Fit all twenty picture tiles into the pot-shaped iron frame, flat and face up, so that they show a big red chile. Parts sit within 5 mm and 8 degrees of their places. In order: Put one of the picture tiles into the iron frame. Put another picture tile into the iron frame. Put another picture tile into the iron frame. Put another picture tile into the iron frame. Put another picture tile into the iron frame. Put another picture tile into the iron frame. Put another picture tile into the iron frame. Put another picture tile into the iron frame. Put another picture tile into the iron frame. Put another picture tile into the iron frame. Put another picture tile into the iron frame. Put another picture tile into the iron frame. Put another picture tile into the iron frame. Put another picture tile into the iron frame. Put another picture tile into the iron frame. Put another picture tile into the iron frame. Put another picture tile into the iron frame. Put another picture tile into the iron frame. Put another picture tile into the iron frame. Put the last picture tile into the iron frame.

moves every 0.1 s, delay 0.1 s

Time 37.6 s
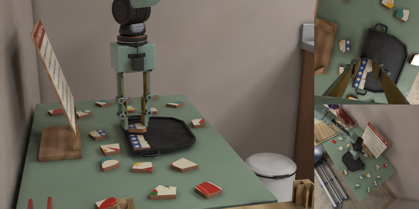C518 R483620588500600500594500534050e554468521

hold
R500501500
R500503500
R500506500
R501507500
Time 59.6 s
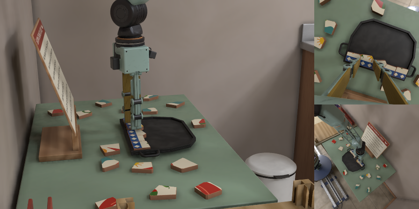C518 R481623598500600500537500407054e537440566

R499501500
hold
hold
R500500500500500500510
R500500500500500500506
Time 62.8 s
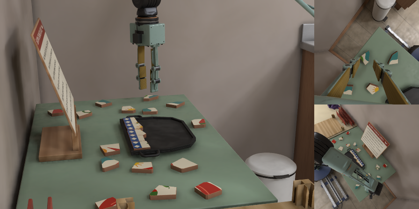C518 R492620691500600498568498426056e551467617

R500502503
hold
R499500500501500500500
R499500500
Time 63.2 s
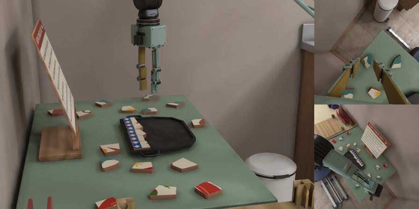C518 R492621693500600500568500427056e552468618

hold
hold
hold
R500502500
R500505500
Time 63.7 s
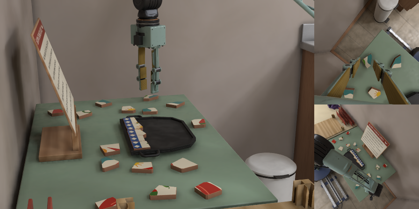C518 R492621693500600500568500427056e551468618

R500510500
R500513499
R500513499
R500511500
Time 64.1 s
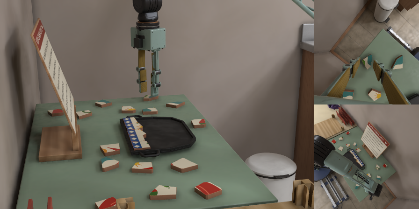C518 R492624693500600500568500427056e551470619

R500507500
hold
R500500500
R500500500500500500483
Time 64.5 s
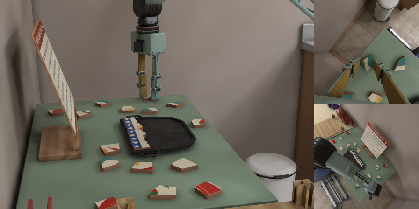C518 R492628693500600500568500427056e550471619

hold
hold
hold
hold
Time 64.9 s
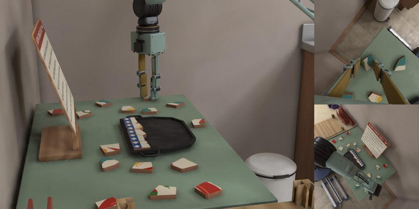C518 R492628693500600500568500427046e550471619

hold
hold
R500500500500500500496
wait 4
R500494500
R500487500
R501476497
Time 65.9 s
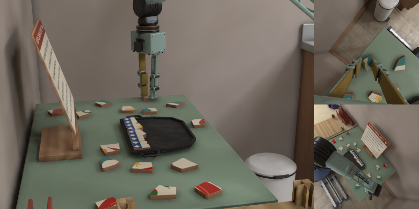C518 R492626693500600500568500427042e550471619

R502472492500499500500
R506476475500497500500
R510486458499495499500
R513495444499494499500
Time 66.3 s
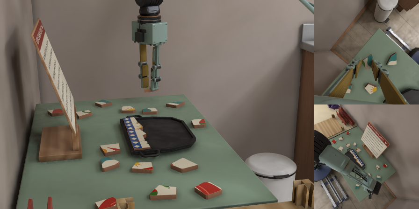C518 R494617686499600501570501429042e553462614

R514498437499494499500
R515499434499493499500
R515499433498493498500
R515499434497493498500
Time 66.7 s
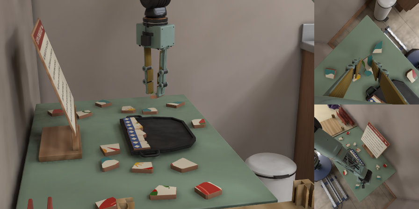C518 R500616661499600503577503436042e555448600

R516500433497493498500
R516500433497493499500
R515500434497493499500
R515499434497493499500
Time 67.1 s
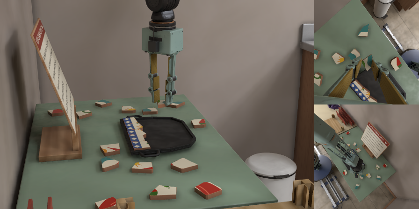C518 R506616633499600502583502444042e557437586

R515500434497493499500
R515500434498493499500
R515500433498493498500
R515500433497493498500
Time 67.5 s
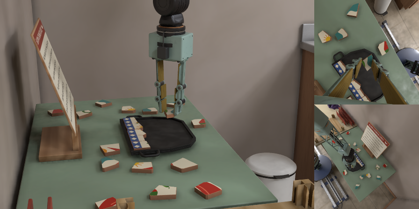C518 R512616606499600502588502452042e558428572

R515501435497493499500
R514504441497493499500
R512506449497494499500
R508508464497496499500
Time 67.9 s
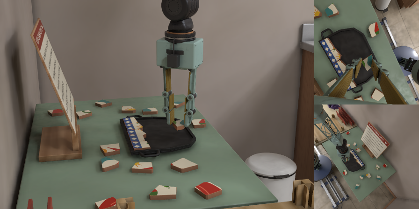C518 R518617580499600502592502461042e557423558

R505508479
R502506491
R500504497
hold
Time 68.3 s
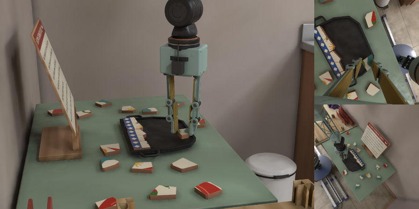C518 R520619572500600500593500464042e554423554

hold
hold
R499502500500499500500
R499504500
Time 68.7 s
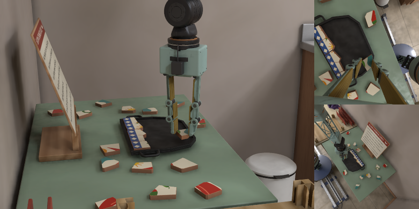C518 R520620572500600500593500464042e554424554

R499506500
R500507500
R500507500
R500506500
